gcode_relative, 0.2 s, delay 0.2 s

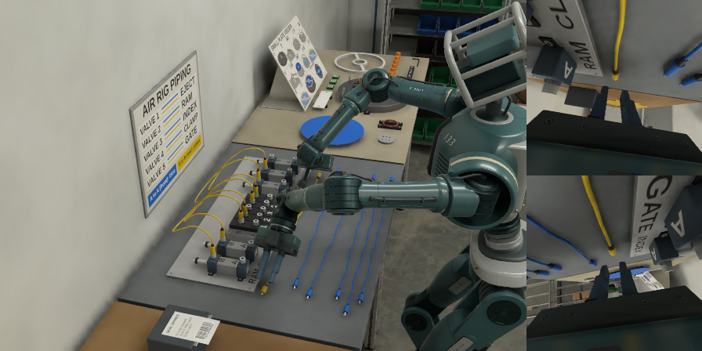R 518 -264 47, 0 -76 -65, 100 0 1, 19. L 530 318 47, 12 75 -65, -99 17 2, 23. Base. Camera 146 1530 1129, 26 -81 -52, -96 -29 -2

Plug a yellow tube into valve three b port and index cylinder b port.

G4 P0
